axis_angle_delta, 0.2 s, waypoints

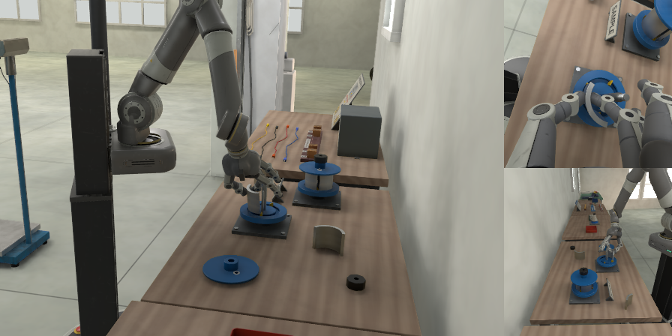R 375 -186 944, 30 45 -84, 94 -27 19, 2, tips 0 -15 175, 30 95 176, 0 11 176, -30 95 176. Base. Camera -3 -1668 1508, 24 92 -31, 97 -24 4

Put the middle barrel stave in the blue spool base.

position: 0.0 0.0 -0.5; rotation: -0.52 -0.73 -0.45 0.1; gripper: 0.0; thumb: 0.0 1.6 -0.7; index: 0.0 0.1 0.0; middle: 0.0 -2.4 -1.3; ring: 0.0 0.1 0.0
base: 0.0 0.0 0.0
